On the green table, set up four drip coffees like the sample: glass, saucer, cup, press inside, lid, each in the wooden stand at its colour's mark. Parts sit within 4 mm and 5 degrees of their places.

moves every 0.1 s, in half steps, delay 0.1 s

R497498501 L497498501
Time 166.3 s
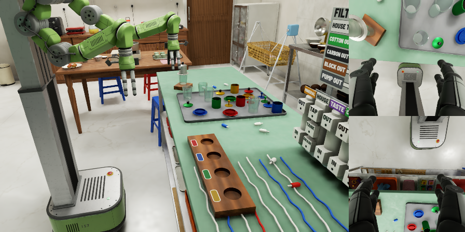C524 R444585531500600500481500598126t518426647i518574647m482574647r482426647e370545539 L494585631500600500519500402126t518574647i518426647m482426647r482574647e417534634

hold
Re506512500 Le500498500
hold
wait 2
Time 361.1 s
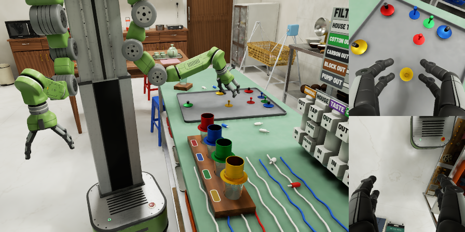C524 R380614452500600500592500540126t518426647i518574647m482574647r482426647e372577524 L573617592542587527555500416056t519536647i518464647m482464647r482535646e473580565

hold
hold
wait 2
L497508501t500494500i500506500m500506500r500495501
L497518501t500489500i500512500m500512500r500489501
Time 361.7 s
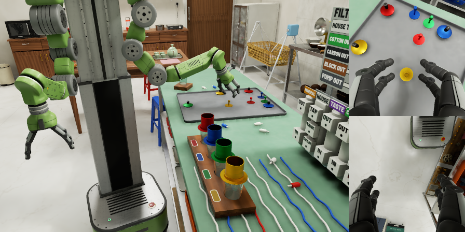C524 R380614452500600500592500540126t518426647i518574647m482574647r482426647e372577524 L573617592542587528555500416055t519536647i518464647m482465647r482535646e473580565

L497530501t500488500i500512500m500512500r500488501
L498534499t500491498i500513497m500513497r500488497
L498534499t500498500i500502500m500502500r500498500
L499524502t500499500i500501500m500501500r500499500
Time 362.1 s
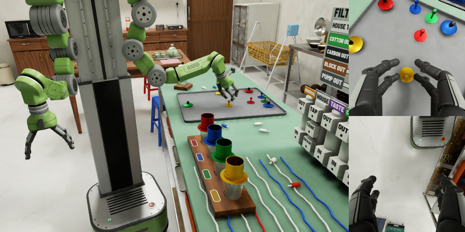C524 R380614452500600500592500540126t518426647i518574647m482574647r482426647e372577524 L573623592541587528555500416028t519522646i518478646m482479646r482522646e472581565

L497514501t500501501m500498501
hold
hold
hold
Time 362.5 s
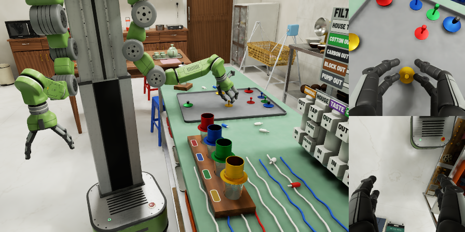C524 R380614452500600500592500540126t518426647i518574647m482574647r482426647e372577524 L573626592542587527555500416030t519523647i518477646m482477646r482523647e471582565

hold
Lm500509501r500491501
hold
Lm500509501r500490501
Lm500509499r500491499
Lm500507499r500493499
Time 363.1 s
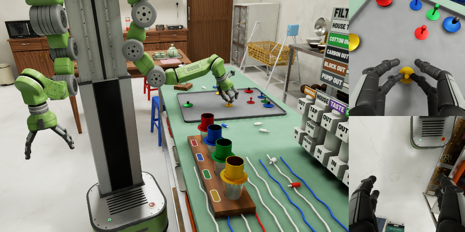C524 R380614452500600500592500540126t518426647i518574647m482574647r482426647e372577524 L573626592542587527555500416030t519523647i518477646m482485648r482515648e471582565

Lm500508498r500492498
Lm500512497r500488496
Lm500515495r500485494
Lm500516494r500483493
Lm500518492r500483492
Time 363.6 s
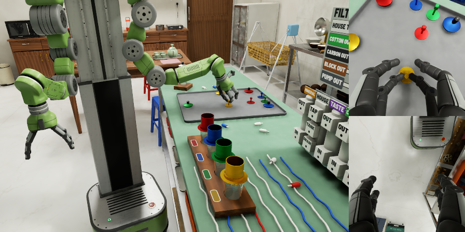C524 R380614452500600500592500540126t518426647i518574647m482574647r482426647e372577524 L573626592542587528555500416030t519523647i518477646m482488648r482512648e471582565

hold
hold
L500484500
L501468498
L500450489500502500500
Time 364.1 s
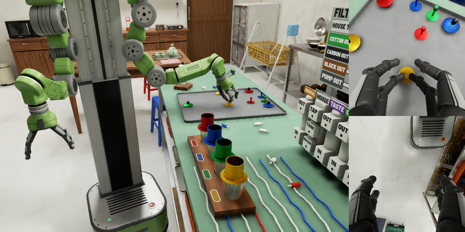C524 R380614452500600500592500540126t518426647i518574647m482574647r482426647e372577524 L573625592542587528555500416030t519523647i518477646m482488648r482512648e471582565

L497444475500506500500
L501446446500514500500
L502460418500522500500
L502470401500526500500
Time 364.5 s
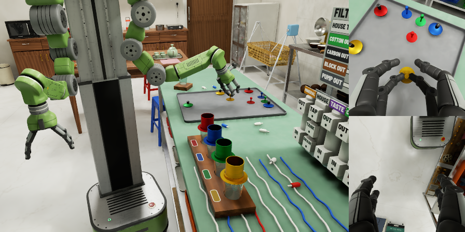C524 R380614452500600500592500540126t518426647i518574647m482574647r482426647e372577524 L573613584544586525549500413030t519523647i518477646m482488648r482512648e472580565

L501474394500528500500
L500474392498528499500
L497476393497528501500
L495476392497530501500
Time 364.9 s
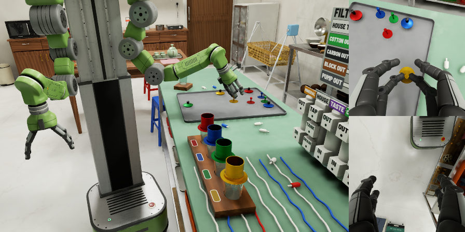C524 R380614452500600500592500540126t518426647i518574647m482574647r482426647e372577524 L574608561548586516531500405030t519523647i518477646m482488648r482512648e471579563

L495478392500530500500
L495478392498528499500
L493476391497528501500
L491476392497528501500
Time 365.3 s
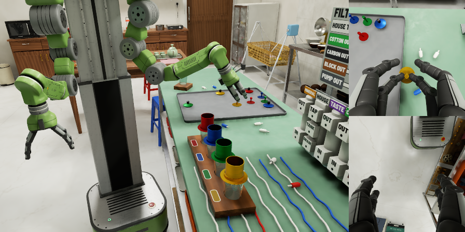C524 R380614452500600500592500540126t518426647i518574647m482574647r482426647e372577524 L573603538550586506511501401030t519523647i518477646m482488648r482512648e474577560

L490476394498528499500
L488476393498528499500
L488476393500528500500
L486476392499526502500
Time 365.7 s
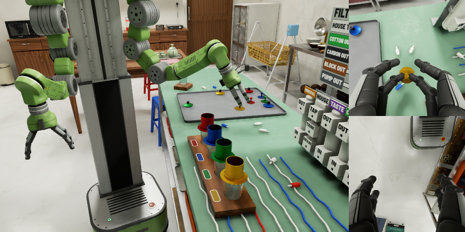C524 R380614452500600500592500540126t518426647i518574647m482574647r482426647e372577524 L571599515550586496491501400030t519523647i518477646m482488648r482512648e478575555

L485476392497524501500
L484478394498524499500
L481478395498524499500
L479476394498524499500
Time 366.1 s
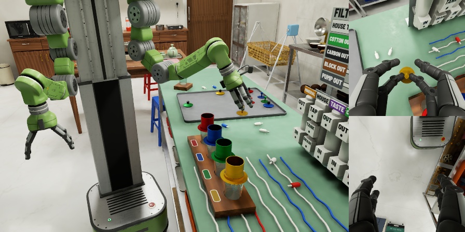C524 R380614452500600500592500540126t518426647i518574647m482574647r482426647e372577524 L567594492549587488474501403030t519523647i518477646m482488648r482512648e483572547

L477476395497522501500
L477476395497522501500
L477476395498520499500
L474476396498520499500
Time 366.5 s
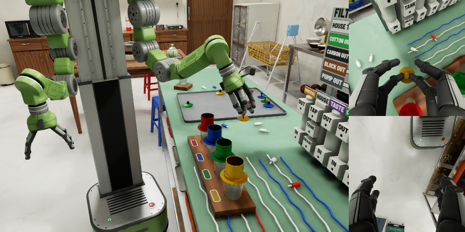C524 R380614452500600500592500540126t518426647i518574647m482574647r482426647e372577524 L563590469546587480459501409030t519523647i518477646m482488648r482512648e488567536

L472476395498520499500
L470476396497520501500
L468476396497518501500
L468478396498518499500
